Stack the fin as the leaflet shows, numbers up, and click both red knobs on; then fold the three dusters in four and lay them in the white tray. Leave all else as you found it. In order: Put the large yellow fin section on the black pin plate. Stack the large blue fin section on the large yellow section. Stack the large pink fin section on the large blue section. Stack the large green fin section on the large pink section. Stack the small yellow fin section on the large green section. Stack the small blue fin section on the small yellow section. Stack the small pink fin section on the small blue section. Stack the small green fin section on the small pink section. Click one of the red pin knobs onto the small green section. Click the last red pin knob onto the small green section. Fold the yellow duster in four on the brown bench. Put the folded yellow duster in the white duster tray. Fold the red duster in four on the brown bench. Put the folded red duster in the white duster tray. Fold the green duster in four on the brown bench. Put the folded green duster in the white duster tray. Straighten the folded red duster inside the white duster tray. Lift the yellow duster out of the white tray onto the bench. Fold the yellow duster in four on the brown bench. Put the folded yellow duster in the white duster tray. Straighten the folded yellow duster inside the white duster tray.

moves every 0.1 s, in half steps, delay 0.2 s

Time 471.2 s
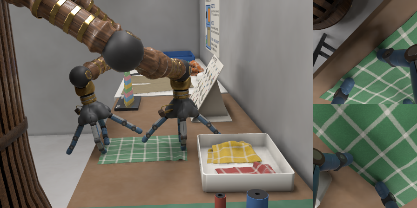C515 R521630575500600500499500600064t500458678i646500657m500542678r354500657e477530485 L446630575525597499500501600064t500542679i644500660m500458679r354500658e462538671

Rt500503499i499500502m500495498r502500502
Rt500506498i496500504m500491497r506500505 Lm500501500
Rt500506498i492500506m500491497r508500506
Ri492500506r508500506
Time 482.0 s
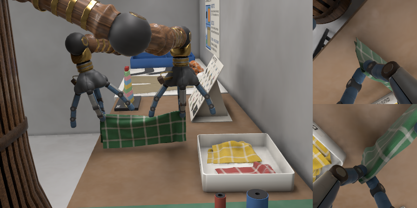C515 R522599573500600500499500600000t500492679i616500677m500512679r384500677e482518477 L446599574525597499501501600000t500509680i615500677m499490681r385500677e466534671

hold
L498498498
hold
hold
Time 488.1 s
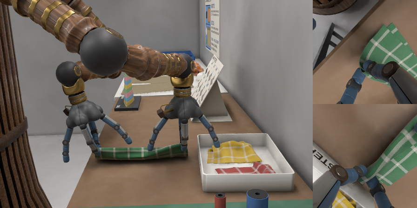C515 R520621541500600500499500600000t500492679i616500677m500512679r384500677e468526453 L444621541525597500500500600000t500509680i615500677m499490681r385500677e461553639

R496516470 L498516472t500483490m501523485
R498514472e493498485 L496514472t500485492m501522487
R498512474 L496512474t500485491
R497510478 L495510478
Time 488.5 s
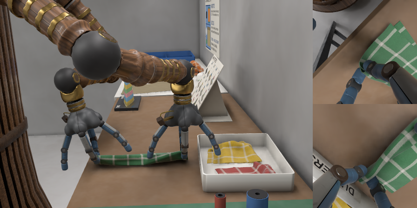C515 R520625534500600500499500600000t500492679i616500677m500512679r384500677e465527449 L444625534525597500500500600000t500509680i615500677m499490681r385500677e459556633

R497508482 L497508484
R499504486 L499506488
R499502492 L499504492
L498500496
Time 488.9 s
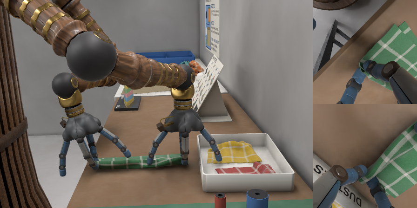C515 R520628528500600500499500600000t500492679i616500677m500512679r384500677e463527446 L444628529525597500500500600000t500510680i615500677m499490681r385500677e457558628

R498500500
hold
L498500502
hold
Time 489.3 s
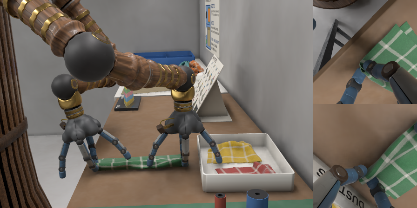C515 R520628527500600500499500600000t500492679i616500677m500512679r384500677e462527445 L444628527525597499500501600000t500510680i615500677m499490681r385500677e457558627

hold
hold
hold
R498498504 L498498504
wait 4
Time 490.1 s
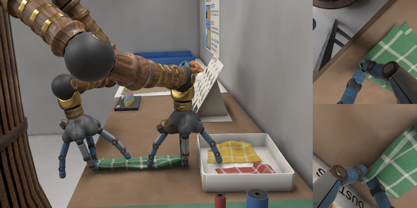C515 R519628527500600500499500600000t500492679i616500677m500512679r384500677e462527445 L444629527525597499500501600000t500510680i615500677m499490681r385500677e457558627

hold
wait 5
R498498498t500521485i502500499m500468477r498500499 L498498500t500488493i502500499m501518489r498500499
R498498496t500500495i512500494m500491490r487500493 L498498496t500505498i513500493m501499495r487500493
R498498496t500475501i523500487m500522500r479500487 L498500494t500526499i521500487m501476500r479500487
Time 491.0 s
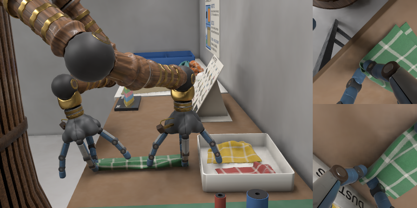C515 R519628527500600500499500600000t500492679i616500677m500512679r384500677e462527445 L444628527525597499500501600000t500510680i615500677m499490681r385500677e457558627

R498498496t500466501i522500487m500528501r475500483 L498500494t500532501i526500483m501466499r474500483
R498500494t500468502i516500489m500534503r481500487 L498500496t500524500i519500487m500468501r481500486
R498500494i510500492m500521501r488500491 L498500496t500514499i511500491r489500491
R498498496m500510500 L498498496
